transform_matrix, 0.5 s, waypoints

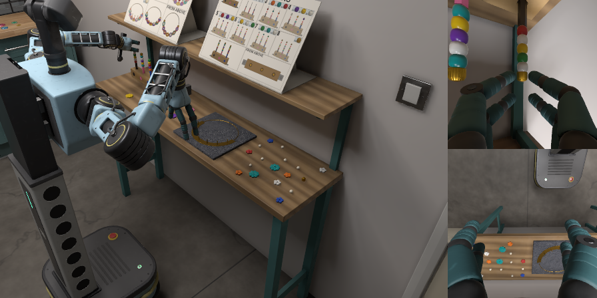R 251 -350 1072, 0 0 -100, 0 100 0, 112, tips 19 -66 131, 19 66 131, -19 66 131, -19 -66 131. L 635 557 973, 79 39 -47, -45 89 0, 16, tips 19 15 131, 19 -17 131, -19 -17 131, -19 17 131. Base. Camera -330 -1190 1706, 55 60 -58, 74 -67 1
right matrix: -1.000 0.002 -0.003 0.251 0.002 1.000 0.004 -0.350 0.003 0.004 -1.000 1.072; gripper: 0.112; thumb: 0.019 -0.066 0.131; index: 0.019 0.066 0.131; middle: -0.019 0.066 0.131; ring: -0.019 -0.066 0.131
left matrix: -0.419 -0.449 0.789 0.635 -0.214 0.894 0.395 0.557 -0.883 -0.003 -0.470 0.973; gripper: 0.016; thumb: 0.019 0.015 0.131; index: 0.019 -0.017 0.131; middle: -0.019 -0.017 0.131; ring: -0.019 0.017 0.131
base: 0.000 0.000 0.000

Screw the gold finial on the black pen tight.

left gripper: 0.011; thumb: 0.019 0.012 0.131; index: 0.019 -0.016 0.131; middle: -0.019 -0.010 0.131; ring: -0.019 0.010 0.131
